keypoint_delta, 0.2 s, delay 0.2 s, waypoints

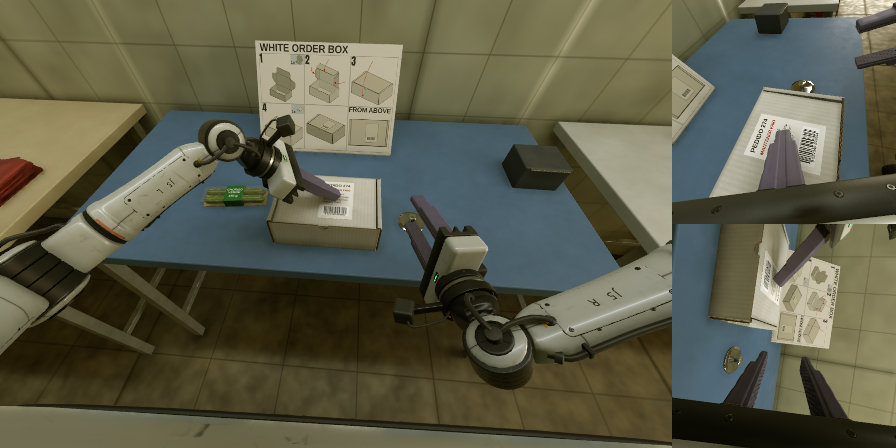R 149 374 318, -10 25 96, 3 -97 25, 50. L -6 427 425, 69 69 22, 29 1 -96, 0. Base. Head 3 52. Camera 528, 0 78 62, 100 0 0

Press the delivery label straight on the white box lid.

R504500501500500500500500500 L500497497498501497498502496 B500500500 E501500
